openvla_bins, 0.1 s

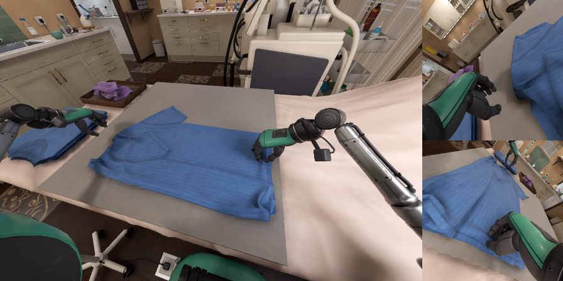R 184 65 495, 1 67 74, -94 -24 23, 9, tips 15 35 125, 21 59 125, 4 59 125, -13 59 122, -28 61 110. L -474 -48 598, 7 53 85, -25 83 -50, 32, tips 15 -23 125, 21 -70 125, 4 -71 126, -13 -71 121, -28 -73 109. Base. Head 15 35. Camera 1215, -6 -68 -73

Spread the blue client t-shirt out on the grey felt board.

128 128 128 128 128 128 28 128 128 128 128 128 128 128 128 128 128 128 128 128 128 128 127 128 124 128 128 128 90 128 128 128 128 127 128 128 128 128 128 127 128 128 128 128 128 128 128 128 128
